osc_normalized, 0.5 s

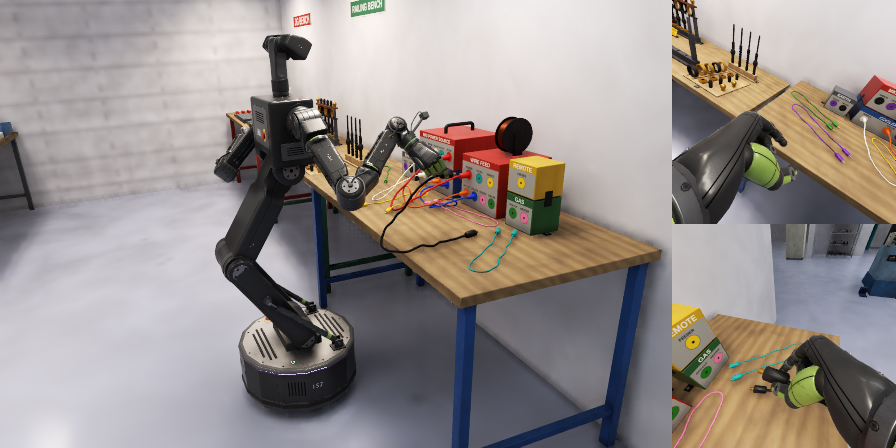R 421 -482 1031, 59 -3 -81, -6 -100 -1, 6, tips 18 32 124, 15 62 125, 7 45 63, -10 43 56, -22 42 51. L 162 441 972, 55 -60 -58, -74 -67 0, 19, tips 15 -23 124, 15 -71 125, 6 -43 74, -10 -41 65, -21 -39 60. Base. Camera -513 -1827 1457, 35 87 -34, 92 -39 -5

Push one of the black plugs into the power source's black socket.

[0.003, -0.002, -0.001, 0.001, 0.008, -0.012, 1.00, 0.000, 0.000, 0.000, 0.000, 0.000, 0.000, 0.000, 0.000, 0.000, 0.000, 0.000, 0.000, 0.000, 0.000, 0.000, 0.004, 0.002, -0.001, 0.000, 0.000, 0.000, 0.61, 0.000, 0.000, 0.000, 0.000, 0.000, 0.000, 0.000, 0.000, 0.000, 0.000, 0.000, 0.000, 0.000, 0.000, 0.000, -0.066, 0.747, 0.188]
